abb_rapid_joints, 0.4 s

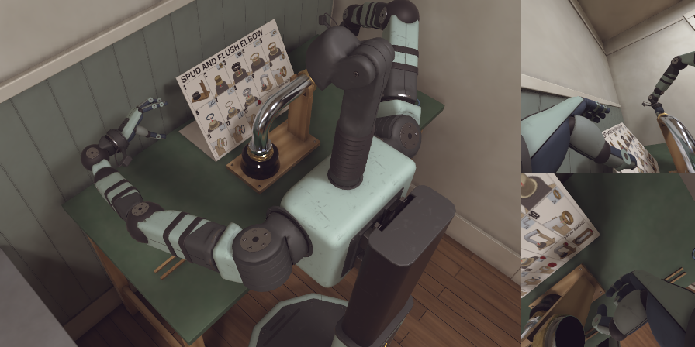R joints 137 44 -20 73 -12 -68 57, 454 -448 994, 0 89 -46, -1 -46 -89, 8, tips 15 25 91, 15 54 92, 5 37 62, -8 33 55. L joints 73 21 91 35 -34 -77 -42, 600 54 1066, -32 -86 -39, -42 50 -76, 76, tips 13 5 104, 18 -84 106, 3 -83 105, -10 -83 102. Torso joints 754. Base. Camera -239 533 2013, 43 -44 -79, -72 -70 0
T_ROB_R: MoveAbsJ [137.3,43.6,-20.4,73.1,-12.0,-68.0,57.2], vmax, fine, tool0;
T_ROB_R: g_MoveTo 8.4;
T_ROB_R: Set_thumb [14.7,24.5,90.5];
T_ROB_R: Set_index [15.0,54.2,91.6];
T_ROB_R: Set_middle [5.4,36.8,62.0];
T_ROB_R: Set_ring [-8.1,33.4,55.0];
T_ROB_L: MoveAbsJ [72.5,21.1,90.9,34.9,-33.8,-76.9,-42.2], vmax, fine, tool0;
T_ROB_L: g_MoveTo 75.7;
T_ROB_L: Set_thumb [13.0,4.9,104.1];
T_ROB_L: Set_index [17.5,-83.5,105.8];
T_ROB_L: Set_middle [3.4,-83.3,105.2];
T_ROB_L: Set_ring [-10.1,-83.5,102.3];
Set_torso [753.8];
Set_base [0.0,0.0,0.0];

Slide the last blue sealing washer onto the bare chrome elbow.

T_ROB_R: MoveAbsJ [136.0,42.6,-25.3,72.2,-13.2,-64.9,51.9], vmax, fine, tool0;
T_ROB_R: g_MoveTo 8.7;
T_ROB_R: Set_thumb [14.8,23.9,90.5];
T_ROB_R: Set_index [15.1,54.7,91.5];
T_ROB_R: Set_middle [5.4,36.7,61.5];
T_ROB_R: Set_ring [-8.1,33.4,55.1];
T_ROB_L: MoveAbsJ [72.5,21.2,90.8,35.0,-33.9,-76.8,-42.2], vmax, fine, tool0;
T_ROB_L: g_MoveTo 76.2;
T_ROB_L: Set_thumb [12.9,4.9,104.1];
T_ROB_L: Set_index [17.7,-82.6,105.2];
T_ROB_L: Set_middle [3.4,-83.5,105.2];
T_ROB_L: Set_ring [-10.1,-82.9,102.2];
Set_base [-0.2,0.0,0.0];
